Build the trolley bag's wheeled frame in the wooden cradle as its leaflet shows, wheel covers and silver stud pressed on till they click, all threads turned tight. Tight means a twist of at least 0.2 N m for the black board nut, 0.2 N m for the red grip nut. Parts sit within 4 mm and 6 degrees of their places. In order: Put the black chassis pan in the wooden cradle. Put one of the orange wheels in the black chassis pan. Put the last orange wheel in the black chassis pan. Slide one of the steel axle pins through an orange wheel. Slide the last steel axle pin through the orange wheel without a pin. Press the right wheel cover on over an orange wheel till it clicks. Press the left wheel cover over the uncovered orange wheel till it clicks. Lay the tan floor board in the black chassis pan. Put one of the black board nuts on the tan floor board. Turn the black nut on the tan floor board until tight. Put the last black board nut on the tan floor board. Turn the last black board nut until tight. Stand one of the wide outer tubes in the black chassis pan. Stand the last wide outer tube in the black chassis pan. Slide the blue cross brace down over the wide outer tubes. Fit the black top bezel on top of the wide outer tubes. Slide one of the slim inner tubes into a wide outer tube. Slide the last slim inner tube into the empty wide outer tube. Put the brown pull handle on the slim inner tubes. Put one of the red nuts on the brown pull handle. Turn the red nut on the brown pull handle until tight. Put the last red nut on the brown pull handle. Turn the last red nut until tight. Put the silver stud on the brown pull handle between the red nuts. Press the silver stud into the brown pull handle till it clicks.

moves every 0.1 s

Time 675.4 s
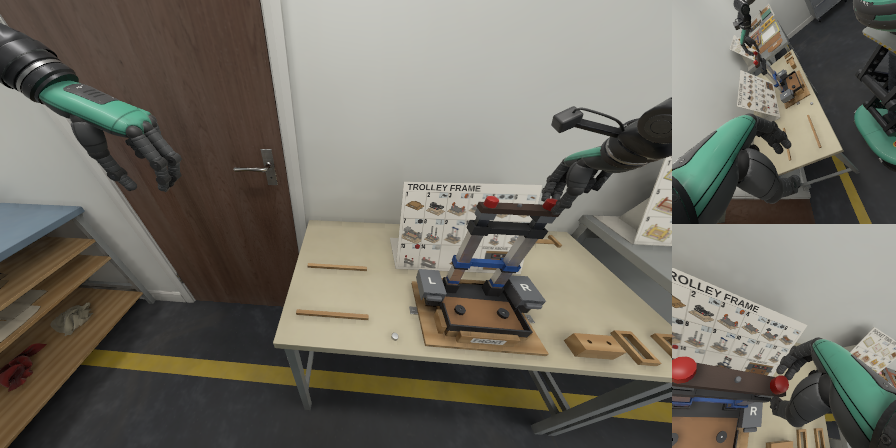C539 R614566349500600500545500589031t514524624i523570625m506570625r490541561l478540555e625523243 L424542330501600501400501491038t515480625i524427625m507426626r490460566l479461560e381544268 E505535

R500500500499478500500l501499504
R500500499499460500500t501500501r500500502l500500502
R501499499500450500500r500500502l500500502
R502499500501452501500e500504501
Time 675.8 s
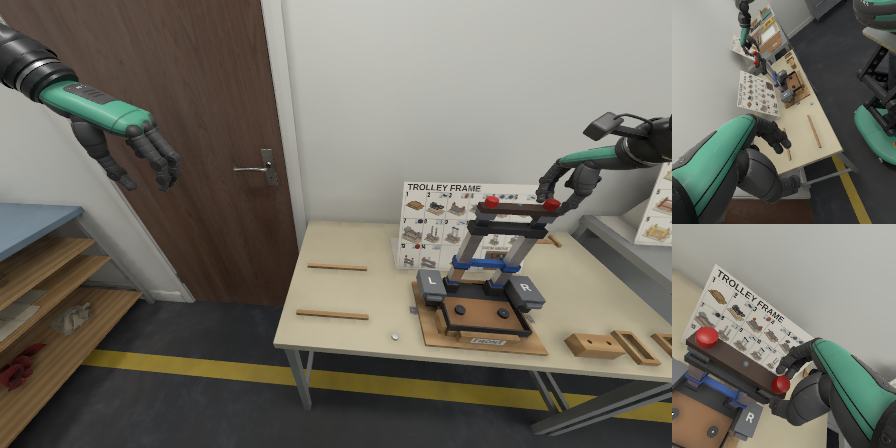C539 R614566348500600498501502600031t515524624i524570626m506570625r490541564l479539559e626526241 L425542330501600501400501491038t515480625i524427625m507426626r490460566l479461560e381544268 E505535

R501499501502469501500r500499501
Rr500499501
hold
hold
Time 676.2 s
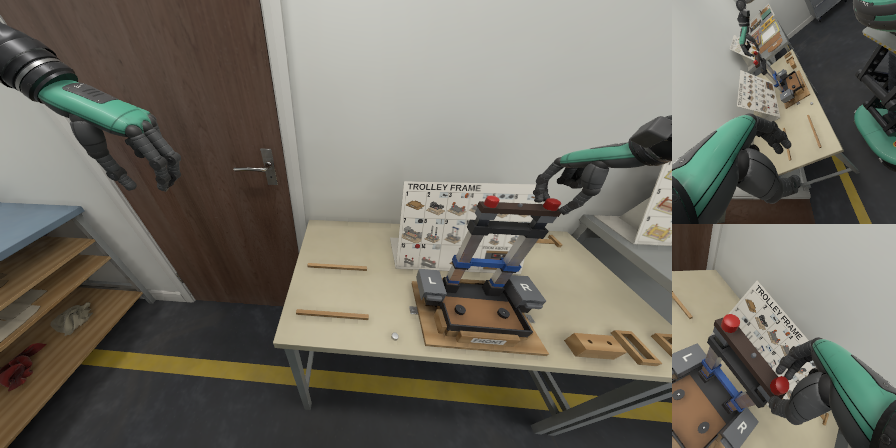C539 R614565349500600500474500597031t515524625i524570626m506570625r490540566l479539560e625526242 L424542330501600501400501491038t515480625i524427625m507426626r490460566l479461560e381544268 E505535

Rt500501500i500498500
Rt500506500i500494500m500495501
Ri500494500m500490501
Rt500506500i500494500m500493500
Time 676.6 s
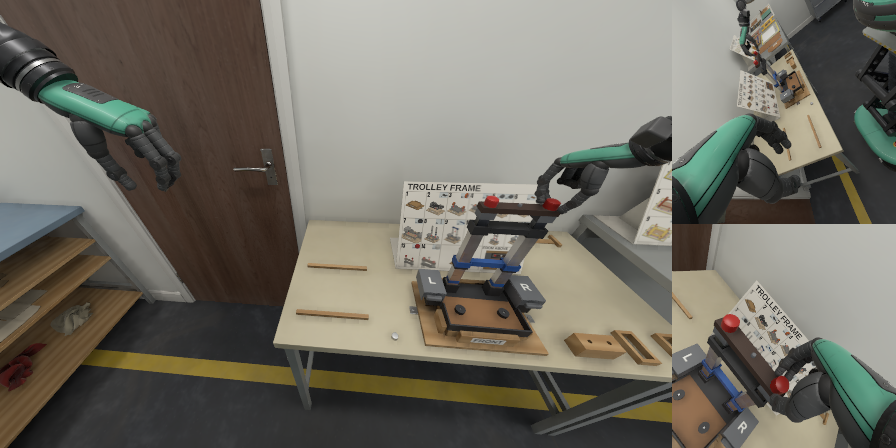C539 R614565349500600500475500597022t515529625i524565626m506565626r490540566l479539560e625526242 L424542330501600501400501491038t515480625i524427625m507426626r490460566l479461560e381544268 E505535

Rt500505500i500494500m500494500
Rt501508498i499496499m500497498
Rt502519494i498491497m500492496r500500497l500500497
Rt503524491i498489496m500490495l501500497
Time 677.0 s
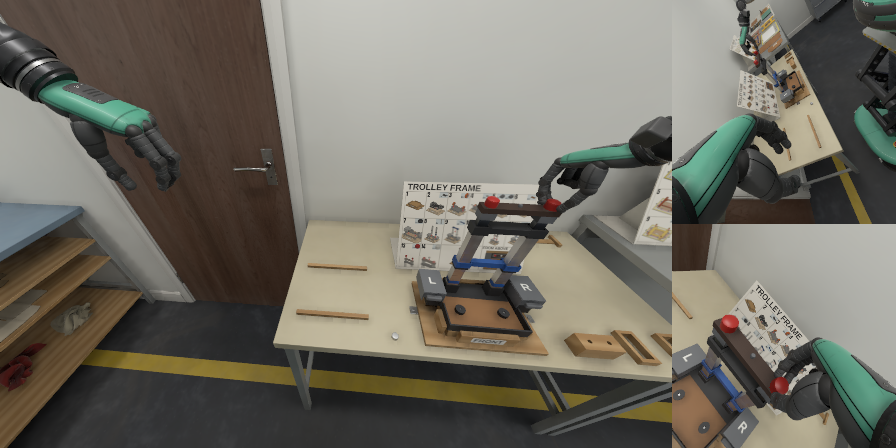C539 R614565349500600500475500597017t515531625i524563626m506562625r490540565l479539559e625526242 L424542330501600501400501491038t515480625i524427625m507426626r490460566l479461560e381544268 E505535

Rt502519493i498490496m500491496r500500497
R500499499500504500500t502517494i498491496m499492496r500500497l501501497
R500499499500509500500t502515495i498491497m499492497
R499499499500513500500t502517494r500500497l500500498
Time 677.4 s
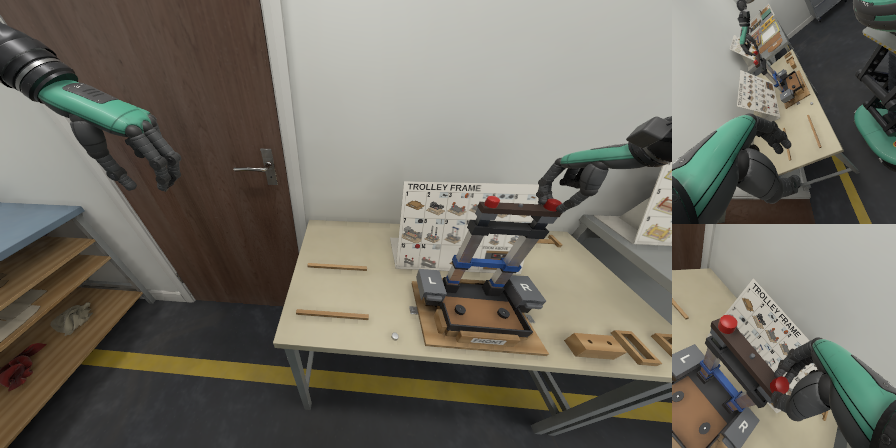C539 R614566348499600500480500598016t514531624i524563625m506562625r490540561l479540555e626527241 L424542330501600501400501491038t515480625i524427625m507426626r490460566l479461560e381544268 E505535

R499499500500515500500t503520493i498489497m500491496r500501497l500500498
R500499500500515500500t505523491i498488496m500489495l500500498
R500499500500515500500t506524491m500488495r500501497l500501498
R500499499500515500500t507523492l500501498
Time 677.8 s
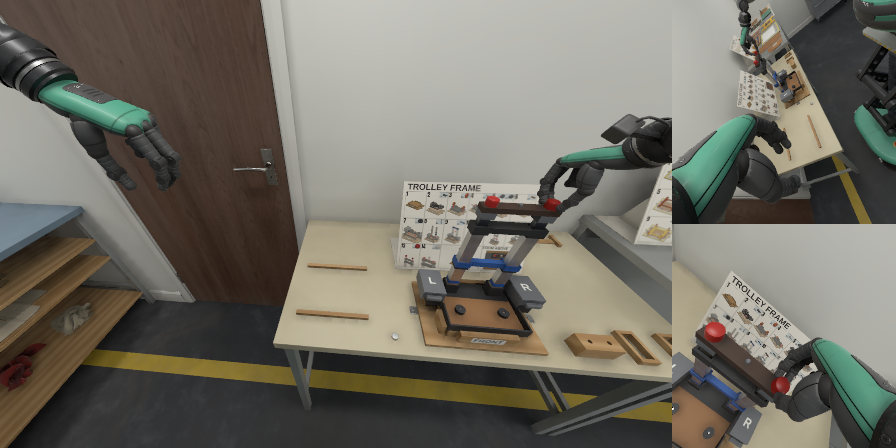C539 R614566349499600500500500600016t511532624i524562625m506563625r490541558l479540553e626526240 L424542330501600501400501491038t515480625i524427625m507426626r490460566l479461560e381544268 E505535

R500499499500515500500t509522492r500501498e499494500
R500499499499515500500
R500499500499515499500t511521493i498491497m499488495r499502499l500501499
R500500500500516499500
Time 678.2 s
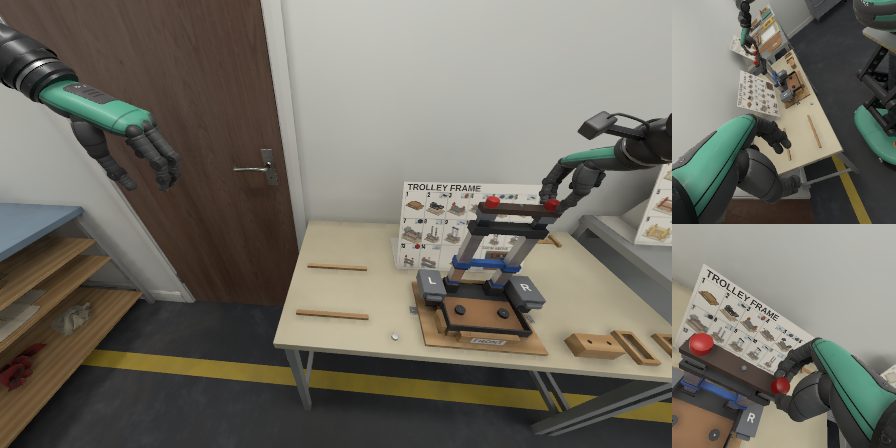C539 R614566348500600500520500598016t510532624i524561625m507563626r490542556l478541551e625525241 L425542330501600501400501491038t515480625i524427625m507426626r490460566l479461560e381544268 E505535

R500499500500516500500t512520493i498492497m499488495
R500499499500515500500t513519494i498493498
R500500500499515500500i499495498
R500499500500512500500t508519493i499495498
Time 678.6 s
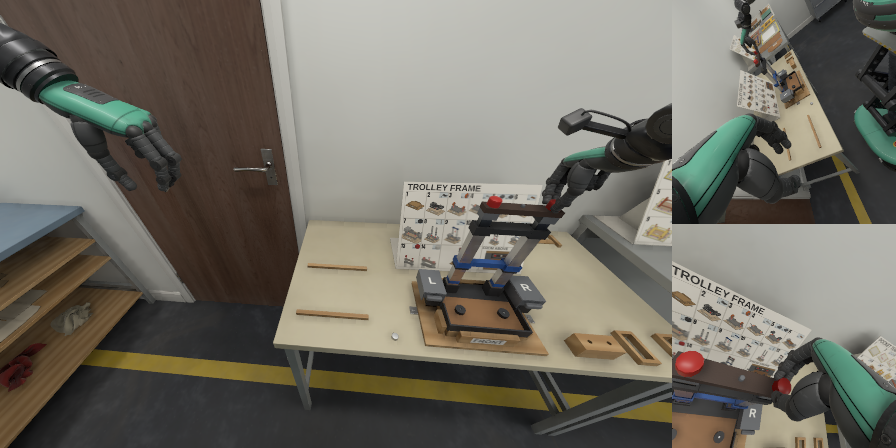C539 R614566349500600500540500592015t515532624i523559624m507564626r490543556l478542550e625524242 L424542330501600501400501491038t515480625i524427625m507426626r490460566l479461560e381544268 E505535

hold
R500500499500502500500
Rt507521492i499495498m498486493
hold
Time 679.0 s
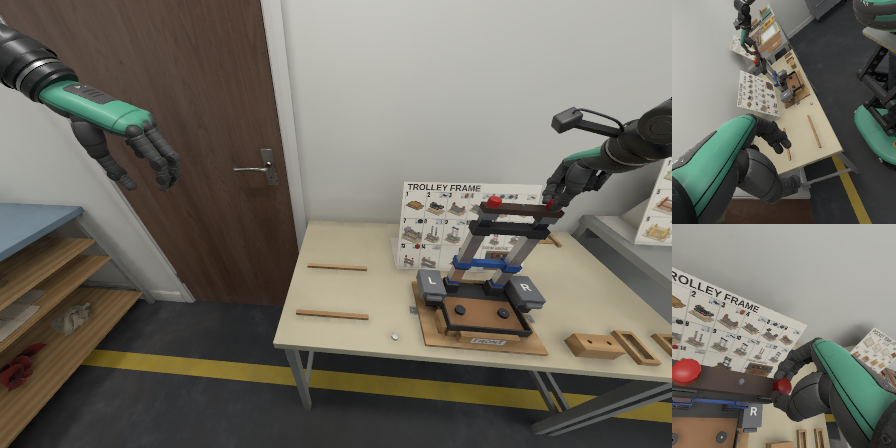C539 R614566349500600500545500589015t515532624i523559624m507564626r490543556l478542550e625523243 L424542330501600501400501491038t515480625i524427625m507426626r490460566l479461560e381544268 E505535

Rt507522491i499494498m498485493
R500499500t505516495i499496499m499489496
Rt502504499i500499500m500497499
Rt500499500i500501500m501500500
Rt501499500i500502500m501501500
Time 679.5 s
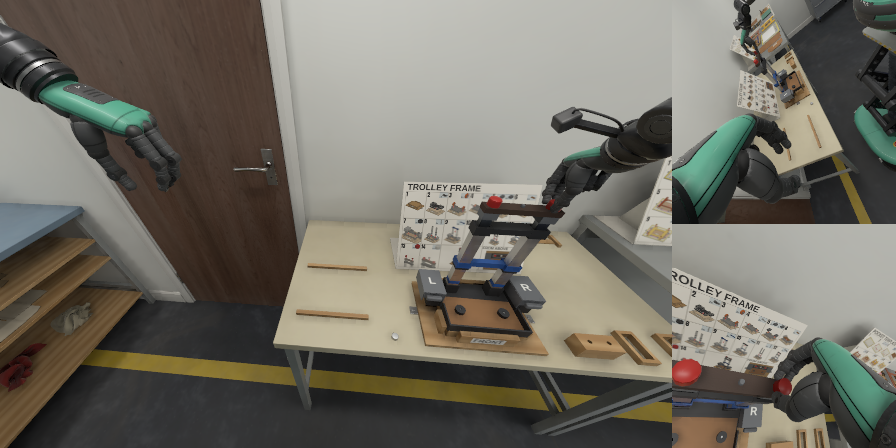C539 R614566349500600500545500589017t514531624i524560625m506565626r490543556l478542550e625523243 L424542330501600501400501491038t515480625i524427625m507426626r490460566l479461560e381544268 E505535

Rt501499500i500502500m500502500
Rt501498500i500503500m500502500
Rt500494500i500506500m500505500r500499502l500499501
Ri500508500m500503500r500498504l500499503
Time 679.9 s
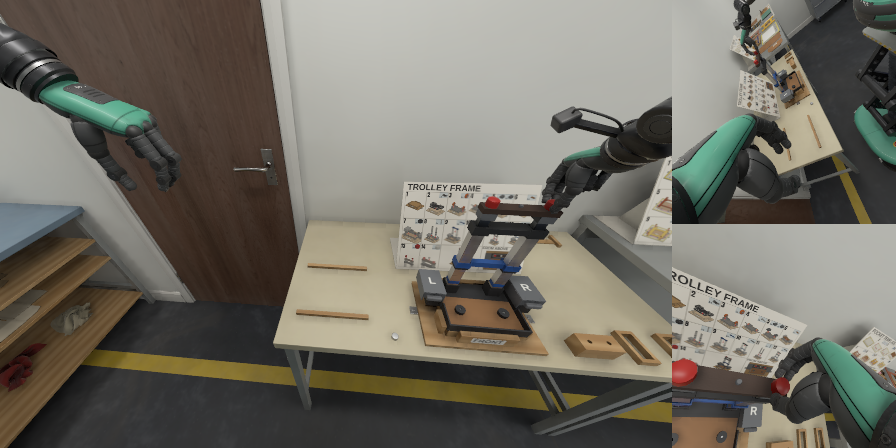C539 R614566349500600500545500589024t515527624i524564625m507569626r490543556l478542551e625523243 L425542330501600501400501491038t515480625i524427625m507426626r490460566l479461560e381544268 E505535

Ri500507501r501497505l501498506
Ri500503501r500499506l501499504
hold
Rr500501503l500500502
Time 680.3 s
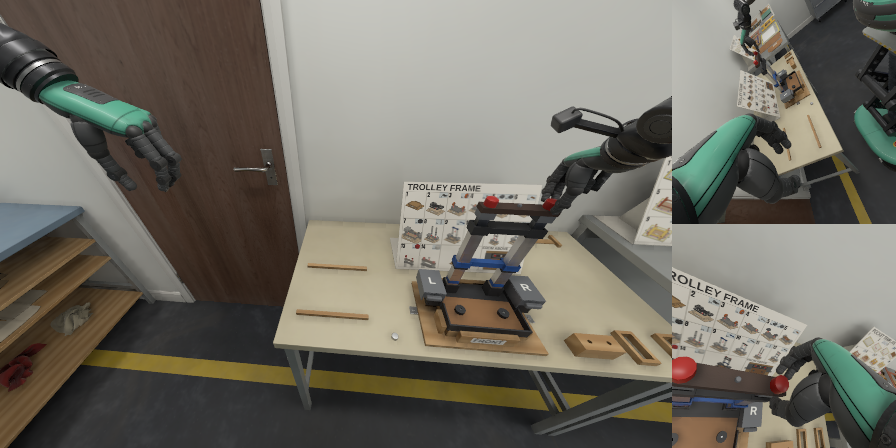C539 R614566349500600500545500589031t514524624i524570625m506570626r490541563l478540556e624523243 L424542330501600501400501491038t515480625i524427625m507426626r490460566l479461560e381544268 E505535

Rr500500502
Rr500500502l500500502
hold
Rr500499501
Rl501500501
hold
R500500500500487500500l500499501
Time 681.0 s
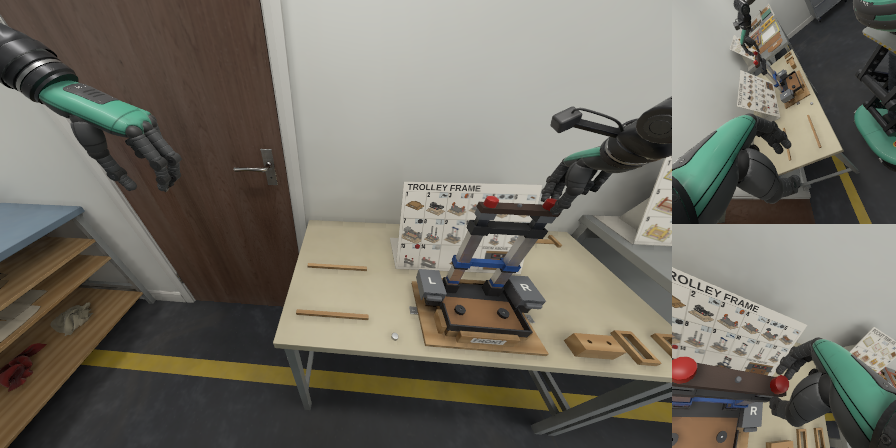C539 R614566349500600500545500589032t514524624i524570626m506570626r490540566l479540559e624523243 L425542330501600501400501491038t515480625i524427625m507426626r490460566l479461560e381544268 E505535

R500500499500468500500l500499501
R501500499500453500500
R502499500500449500500
R502499501501460500500
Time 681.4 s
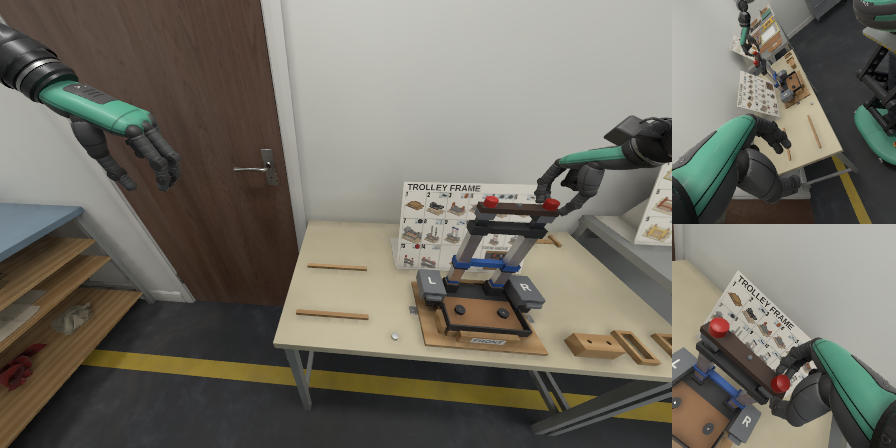C539 R614566348500600499485501599032t514524624i524570626m506570626r490540566l478539560e626526241 L424542330501600501400501491038t515480625i524427625m507426626r490460566l479461560e381544268 E505535

R500499501501479501500
hold
hold
hold
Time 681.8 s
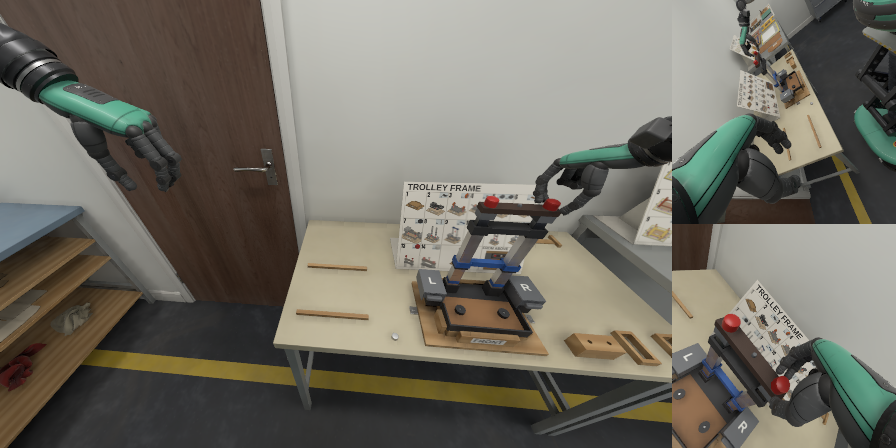C539 R614566349500600499474500597032t514524624i524570626m506570626r490540566l478539560e626527242 L424542330501600501400501491038t515480625i524427625m507426626r490460566l479461560e381544268 E505535

Rt501502501i500496500m500496500
Rt501508501i500495500m500494500
Rt500510500i500494500m500494500
R500499500t500506500i500494500m500494500
